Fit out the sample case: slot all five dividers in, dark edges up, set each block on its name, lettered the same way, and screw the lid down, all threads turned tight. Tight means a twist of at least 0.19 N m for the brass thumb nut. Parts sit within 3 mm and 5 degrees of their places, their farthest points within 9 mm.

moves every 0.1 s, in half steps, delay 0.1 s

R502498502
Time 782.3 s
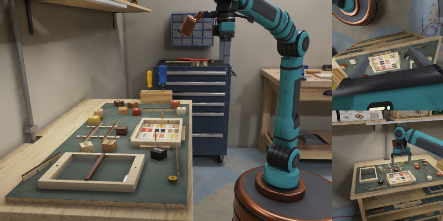C516 R548525503500600500490500400110

R502498502 B502503500
B508511500
B516522500
B524533500
B531542500
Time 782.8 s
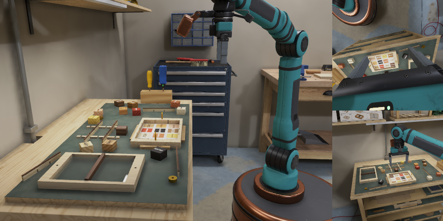C516 R541525496500600500490500400110

B536548501
B538552501
B539553501
B538552500
B535547500
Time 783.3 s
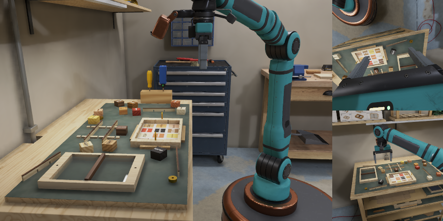C516 R522525474500600500491500400110

B530541500
B524532501
B516522500
B508510500
hold
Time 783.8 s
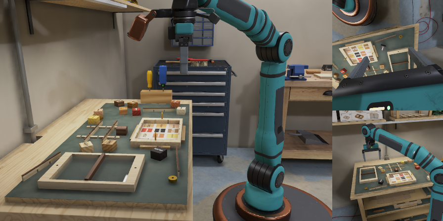C516 R508525458500600500491500400110

hold
hold
hold
hold
hold
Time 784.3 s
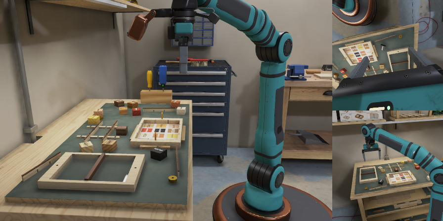C516 R508525458500600500491500400110

R496498509500496500500
R485498517500492500500
R461498539500480500500
R437500560500468500500
R416512579500458500500
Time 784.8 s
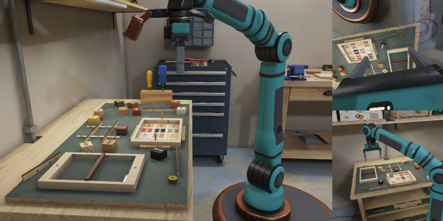C516 R502525463500600500501500400110

R404528589500452500500
R401550594500450500500
R400566597500448502460
R399576595500448502460
R399578595500448502460
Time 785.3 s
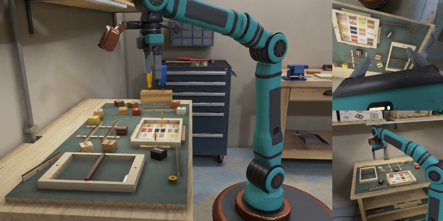C516 R480536483500600500538500408080

R399580595500450500460
R399580595500450502460
R399582595500450502477
R399580595500448502500
R399580595500448500500
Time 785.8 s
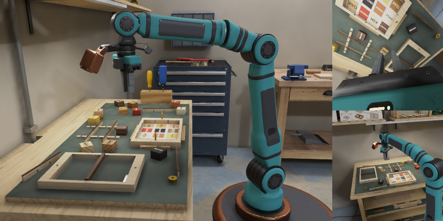C516 R458554503500600500570500429021

R399580595500448500500
R399580595500448502500
R399580595500448502500
R399578595500450502500
R401580592500450500500
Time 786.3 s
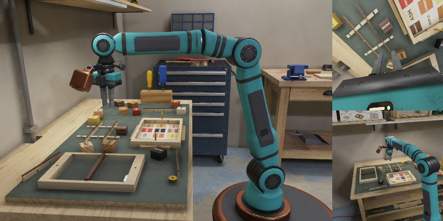C516 R435572524500600500592500462021

R407580585500454500500
R421578574500460500500
R447574550500474502500
R473566528500484502500
R492548512
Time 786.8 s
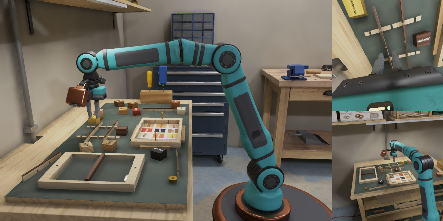C516 R419588538500600499599499487021

R499528504
hold
hold
R502498500
hold
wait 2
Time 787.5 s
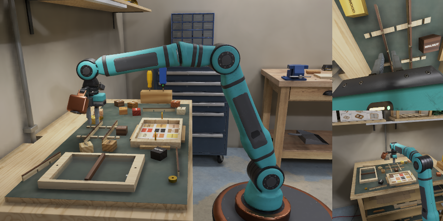C516 R419594539500600500599500489021

hold
R504494501
hold
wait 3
R500512500
R500526498
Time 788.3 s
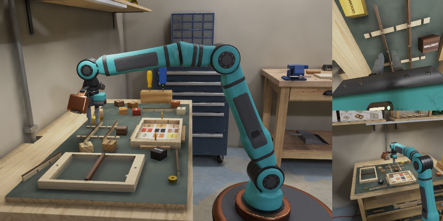C516 R419594539500600500599500489021

R498538498
R500540500
R502532500
R502520502
R502508500
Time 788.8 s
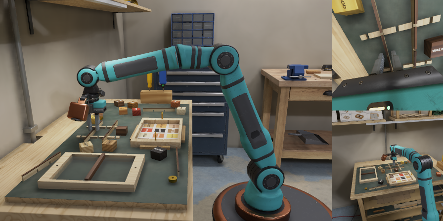C516 R418601538500600500599500489021

hold
hold
R502498502500500500478
hold
hold
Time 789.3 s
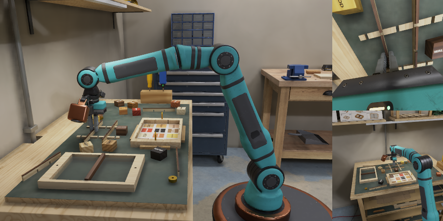C516 R419602538500600500599500489004

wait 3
R502484500
R504468499
R514442499
R528428498
R556438496
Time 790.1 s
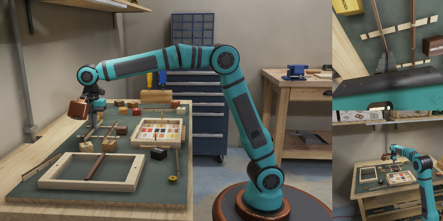C516 R419597538500600500599500489004

R586462492
R608486490
R620492487
R624496486
R626498486
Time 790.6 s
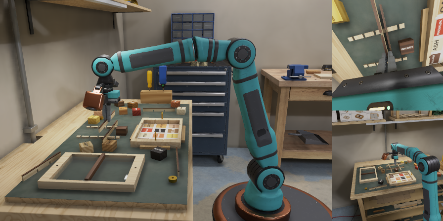C516 R437590536500600500599500489004

R626498488
R626498488
R626502488
R622506487
R608510490
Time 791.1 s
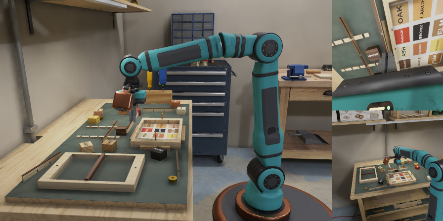C516 R464591533500600500599500489004

R590512491
R560512494
R532508497
R512502500
hold
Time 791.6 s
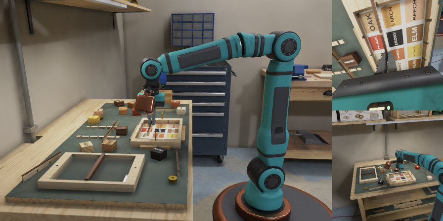C516 R482593531500600500599500489004

hold
hold
R502502500
R502506500
R502512500
R500514500
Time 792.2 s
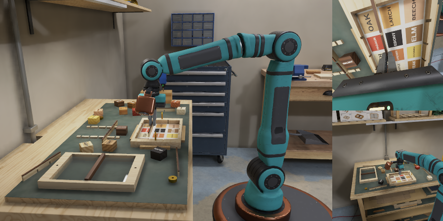C516 R482594531500600500599500489004

R500518500
R500522500
R502524502
R502524502
R502522502
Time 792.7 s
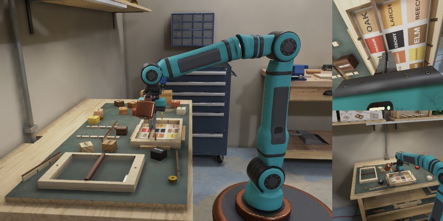C516 R482599531500600500599500489004

R502518500
hold
hold
R502504502500500500514
R502502502
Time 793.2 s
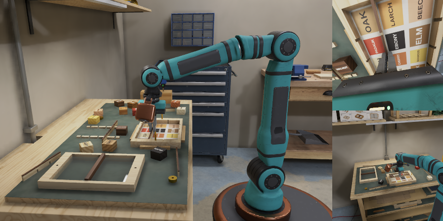C516 R482601531500600500599500489010

R502498500
R502488500
R502474500
R500462502
R492450502
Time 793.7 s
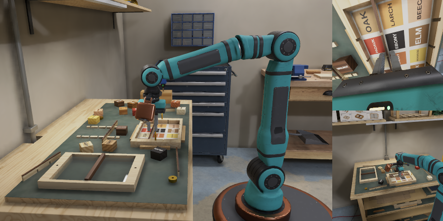C516 R482598531500600500599500489018

R478448503
R448462505
R416480509
R388494513
R374498514500500500504
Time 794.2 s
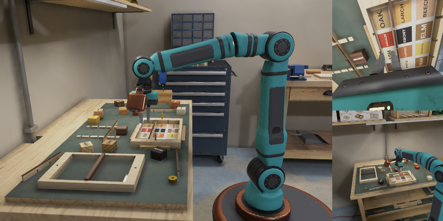C516 R469592533500600500599500489018

R370500515
R372502514
R382508514
R399510513
R432510508
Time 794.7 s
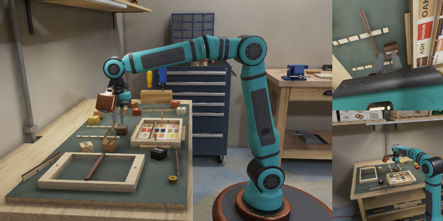C516 R441593536501600500599499489022

R462506504
hold
hold
hold
R502510502
R502524502
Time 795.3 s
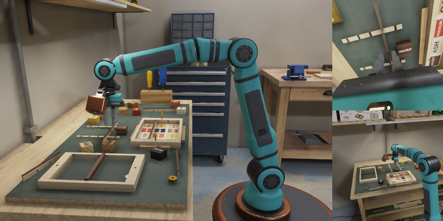C516 R436594536500600500599500489022

R502536502
R502538502
R502530500
R502520500
hold
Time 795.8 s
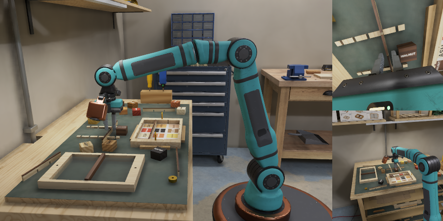C516 R436601536500600500599500489022

hold
hold
R500498502500500500478
hold
hold
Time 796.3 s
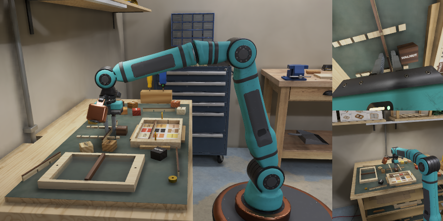C516 R436602536500600500599500489004

hold
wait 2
R502486500
R502470500
R504442499
R510422500
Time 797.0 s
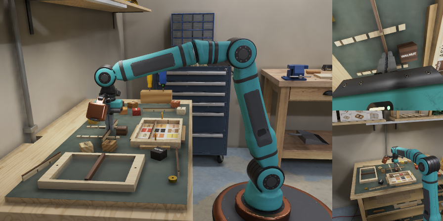C516 R436600536500600500599500489004

R526406499
R548404496
R576408492
R598420490
R612444489
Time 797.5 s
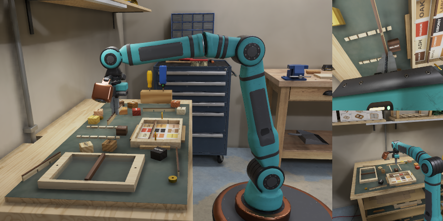C516 R448579535500600500599500489004

R618468490
R620488489
R620498489
R622508489
R620520487
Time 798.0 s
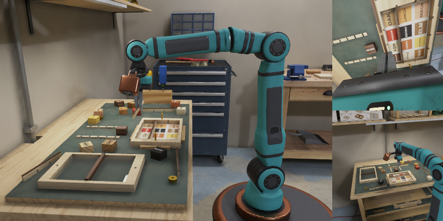C516 R473576532500600500599500489004

R616534488
R606546490
R584556493
R560558494
R532554497
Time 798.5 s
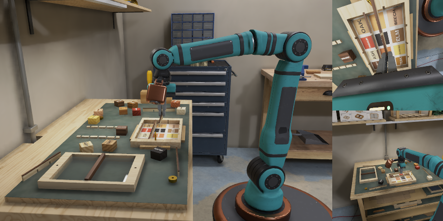C516 R494586530500600500599500489004

R516546499
R504530501
R502516500
hold
R502500500
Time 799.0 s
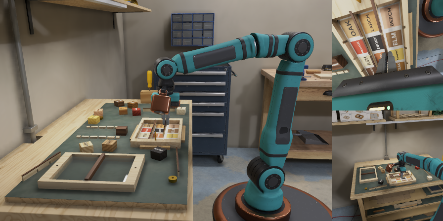C516 R496593530500600500599500489004

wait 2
R502504500
R502508500
R502512500
R502514500
R502518502
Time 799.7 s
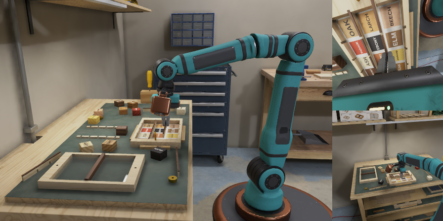C516 R496595530500600500599500489004

R502522502
R502524502
R502526500
R502524500
R502520500
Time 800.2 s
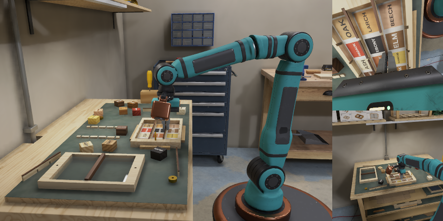C516 R496599530500600500599500489004

R502512502
hold
hold
R502504502500500500514
R502502502
